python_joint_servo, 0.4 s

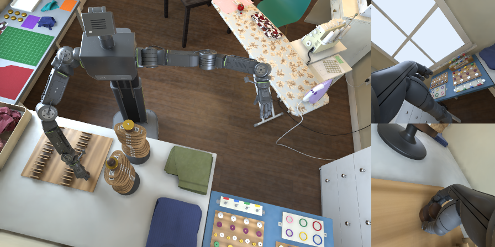R joints 63 30 -127 53 30 3 68, 563 -234 22, 0 0 -100, 87 49 0, 31, tips 13 16 104, 20 60 105, 5 59 105, -8 34 49, -18 34 44. L joints 142 85 -110 36 106 -73 -48, 400 756 560, 30 3 -95, -95 -9 -30, 81, tips 13 10 103, 18 -89 104, 3 -90 105, -11 -90 102, -24 -88 86. Torso joints 910. Base. Camera 928 263 1569, -41 10 -90, 7 99 8
right.servo_j([1.104, 0.523, -2.213, 0.924, 0.520, 0.045, 1.193])
right.gripper.move(0.031)
right.move_thumb(0.013, 0.016, 0.104)
right.move_index(0.020, 0.060, 0.105)
right.move_middle(0.005, 0.059, 0.105)
right.move_ring(-0.008, 0.034, 0.049)
right.move_little(-0.018, 0.034, 0.044)
left.servo_j([2.474, 1.479, -1.927, 0.621, 1.858, -1.279, -0.834])
left.gripper.move(0.081)
left.move_thumb(0.013, 0.010, 0.103)
left.move_index(0.018, -0.089, 0.104)
left.move_middle(0.003, -0.090, 0.105)
left.move_ring(-0.011, -0.090, 0.102)
left.move_little(-0.024, -0.088, 0.086)
torso.move(0.910)
base.move(0.000, 0.000, 0.000)

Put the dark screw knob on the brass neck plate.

right.servo_j([1.169, 0.579, -2.211, 1.065, 0.516, -0.027, 1.187])
right.gripper.move(0.016)
right.move_thumb(0.015, 0.036, 0.099)
right.move_index(0.019, 0.049, 0.102)
right.move_middle(0.005, 0.051, 0.102)
right.move_ring(-0.008, 0.035, 0.047)
right.move_little(-0.018, 0.034, 0.043)
